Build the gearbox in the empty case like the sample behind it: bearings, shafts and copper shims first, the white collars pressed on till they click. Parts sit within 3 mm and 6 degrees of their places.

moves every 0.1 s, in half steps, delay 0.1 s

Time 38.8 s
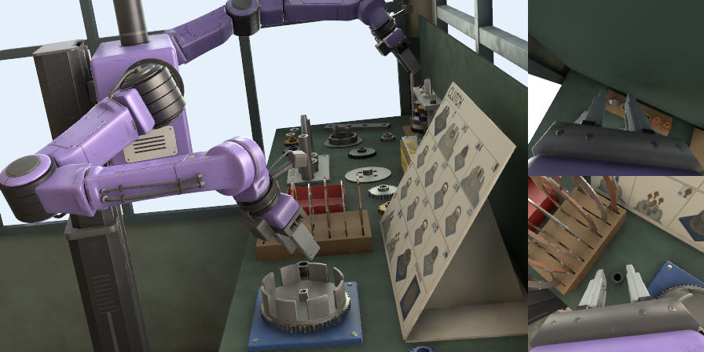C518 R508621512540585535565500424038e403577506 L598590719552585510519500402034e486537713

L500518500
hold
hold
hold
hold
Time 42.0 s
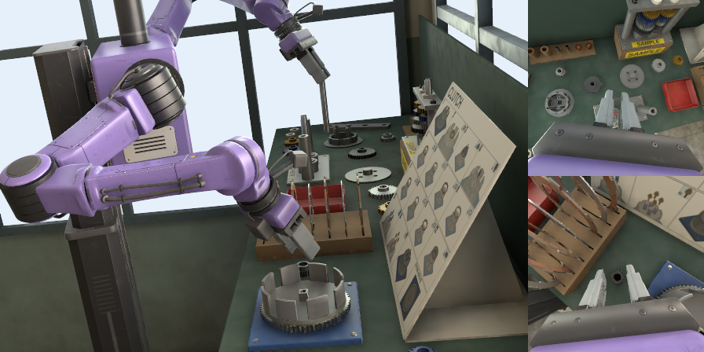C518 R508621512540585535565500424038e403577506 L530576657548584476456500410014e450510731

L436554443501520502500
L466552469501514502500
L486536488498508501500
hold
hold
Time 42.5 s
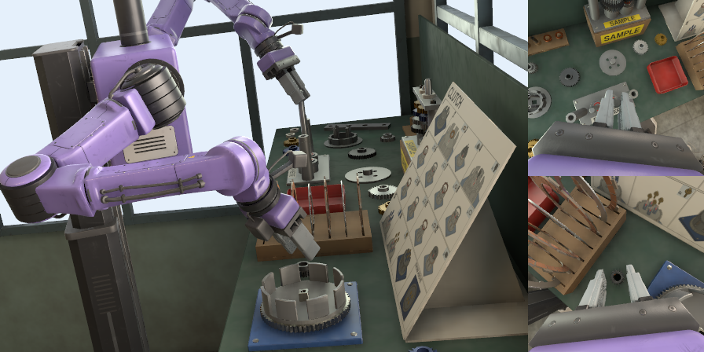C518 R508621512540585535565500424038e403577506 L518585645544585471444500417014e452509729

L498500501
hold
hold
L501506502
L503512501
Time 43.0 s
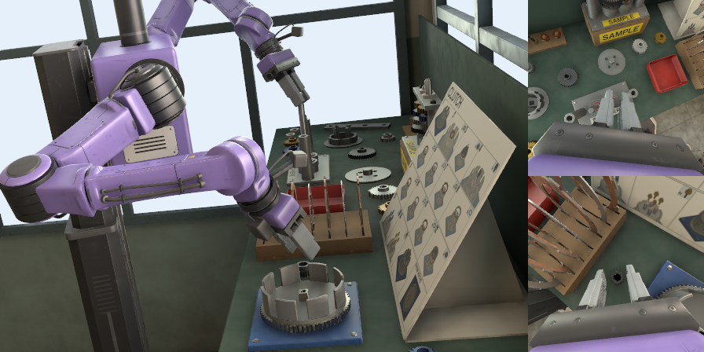C518 R508621512540585535565500424038e403577506 L517586645544585470444500417014e452509729

L502518499
L502522499
L500524500
L498528501
L498530501
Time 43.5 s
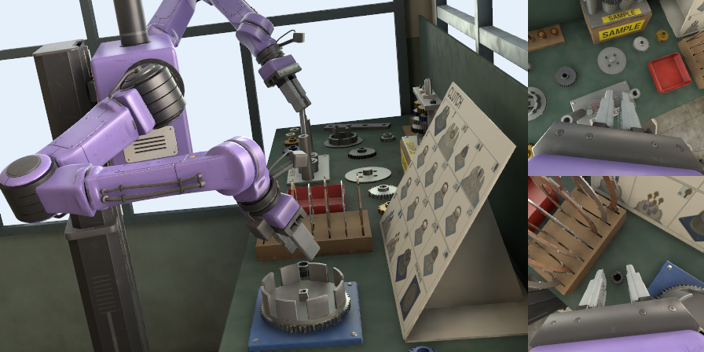C518 R508621512540585535565500424038e403577506 L518590645544585470444500417014e454510728

L500528500
L500524500
L500522500
hold
L500508500
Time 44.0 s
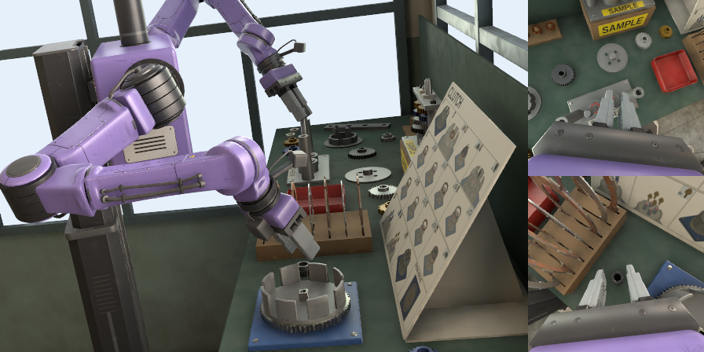C518 R508621512540585535565500424038e403577506 L518595645544585470444500417014e457511727

hold
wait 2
L500500500500500500520
hold
L501498502
L500492500
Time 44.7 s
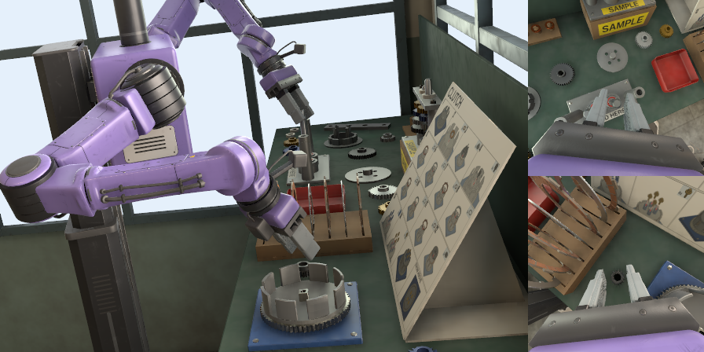C518 R508621512540585535565500424038e403577506 L518596645544585470444500417034e457511727

L500462500
L503432501
L517410506499492498500
L536412514499484498500e473480497
L563448523498472497500e496480481
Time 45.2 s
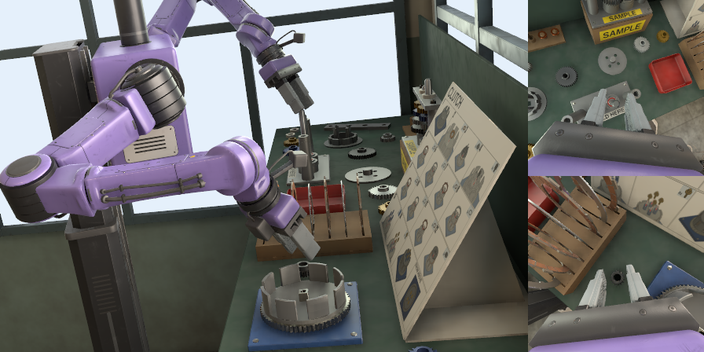C518 R508621512540585535565500424038e403577506 L518588646544585470444500417034e454510729

L585490533498462497500e522482466
L599528537498456497500e542488457
L602544539499452494500
L601550540499452494500
L599550541499452494500
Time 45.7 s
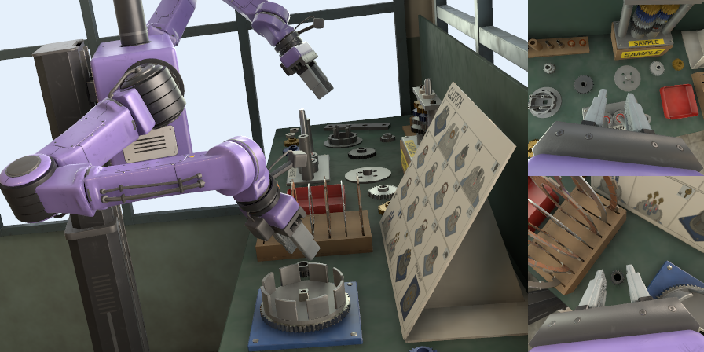C518 R508621512540585535565500424038e403577506 L534585652552583481466500406034e457507723

L599552541499452494500
L599554541500452493500
L599554541500452493500
L596552541500452493500
L596552541500452493500
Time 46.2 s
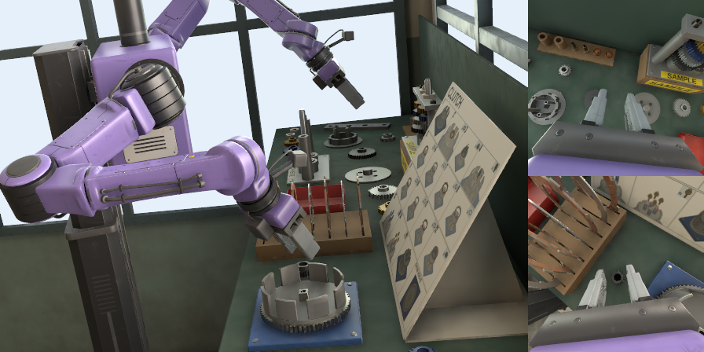C518 R508621512540585534565500424038e403577506 L554595660558581499499500400034e470510712

L594552542502452492500
L594552542502452492500
L594552542502452492500
L594552542503452494500
L594552542503452494500
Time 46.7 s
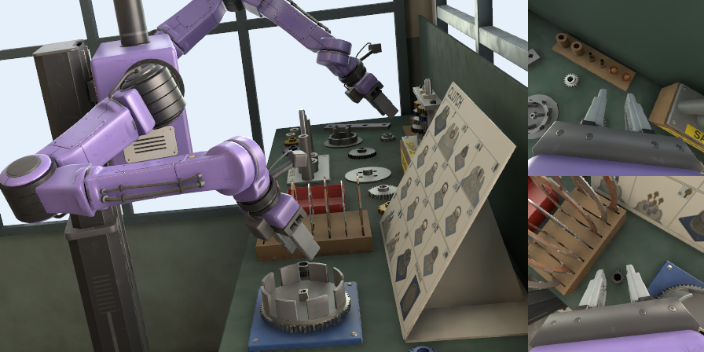C518 R508621512540585534565500424038e403577506 L574605668559579520532500405034e483519701

L592552541503452494500
L587552537503456494500
L568550529504464495500
L549546520502474496500
L525532511
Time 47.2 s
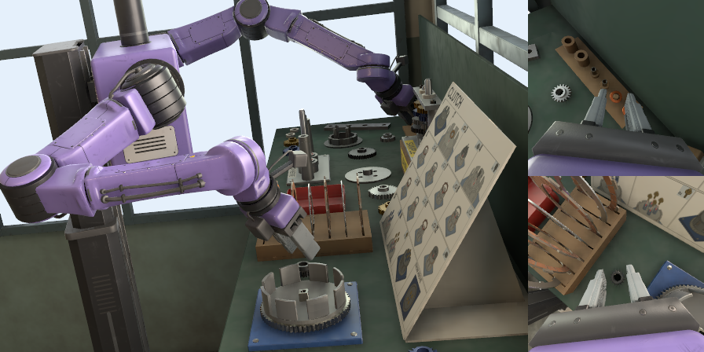C518 R508621512540585534565500424038e403577506 L592615676552576539560500420034e494539687

L512518505
hold
hold
hold
hold
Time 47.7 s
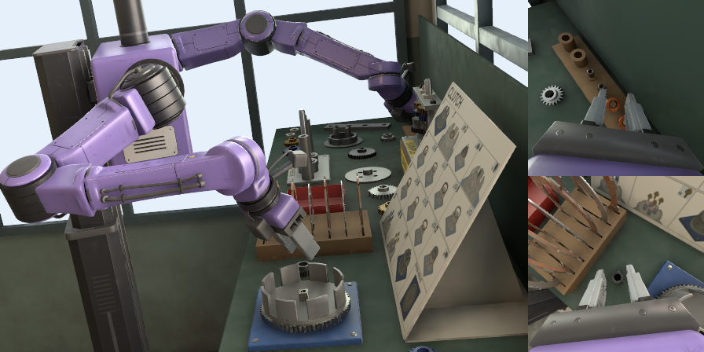C518 R508621512540585535565500424038e403577506 L595619678550575543565500424034e496546683

L498510501500498500500
L498518504
L499526503
L499528503
L501524502
L500518500
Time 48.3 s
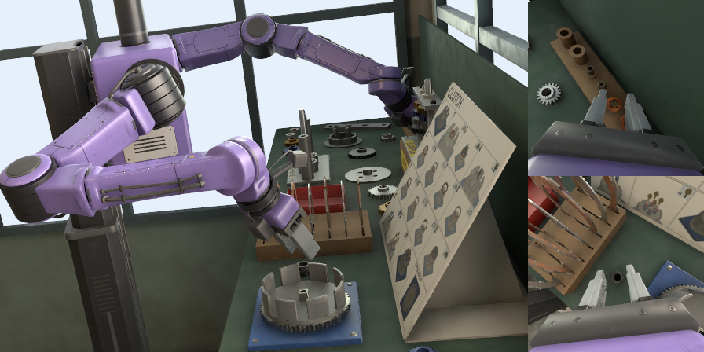C518 R508621512540585535565500424038e403577506 L595623678550575543566500425034e496548682

L501510502
hold
hold
hold
hold
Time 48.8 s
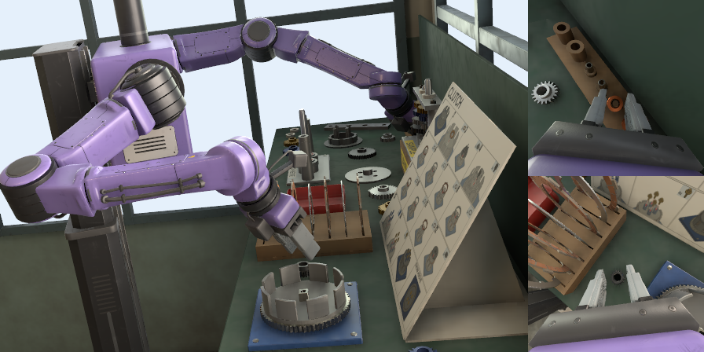C518 R508621512540585535565500424038e403577506 L595625678550575543566500425034e496550682

L500500500500500500466
hold
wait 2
L499484498500502500500
L499456498500506500500
L501436497500516500500
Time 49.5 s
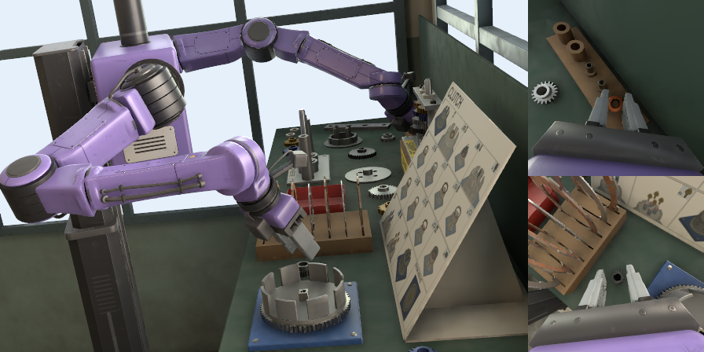C518 R508621512540585535565500424038e403577506 L595625678550575543566500424027e496550682

L502434496500530500500e486432539
L500446493500542500500
L499454494500548500500
L493460492498548501500
L489462490498548501500
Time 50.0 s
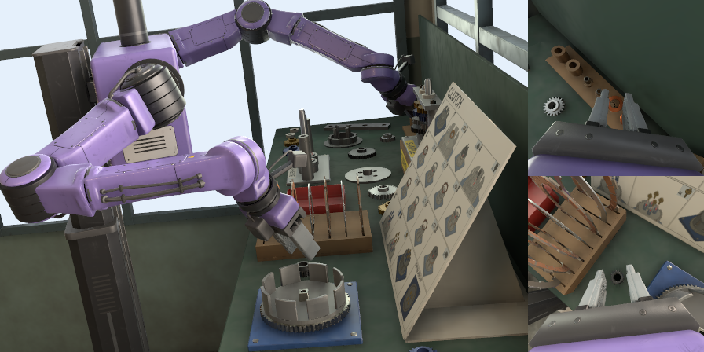C518 R508621512540585535565500424038e403577506 L595614677558575533549500413027e494538690

L483464487498548501500
L477466485500550500500
L473470486500550500500
L469474486500550500500
L466478485500550500500
